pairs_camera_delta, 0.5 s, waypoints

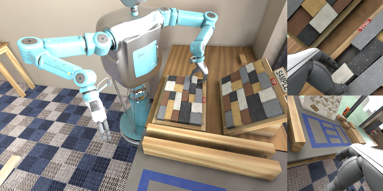R -162 135 700, 10 74 67, 32 61 -73, 96, tips 15 -12 123, 21 106 124, 4 106 125. L 343 -105 1084, -30 62 72, -91 -42 -1, 46, tips 16 -15 125, 21 -77 126, 4 -76 126. Base. Camera 715, -10 -74 -67

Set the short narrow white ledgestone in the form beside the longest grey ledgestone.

R: position x=+0 y=+0 z=+0 | L: position x=-6 y=-3 z=-1 rotation rx=-0.1 ry=+0.0 rz=-0.2 grip=-1 thumb thumb_x=-1 thumb_y=-1 thumb_z=+0 index index_x=+0 index_y=-1 index_z=+0 middle middle_x=+0 middle_y=-1 middle_z=+0 | base forward=+0 left=+0 turn_left=+0.0
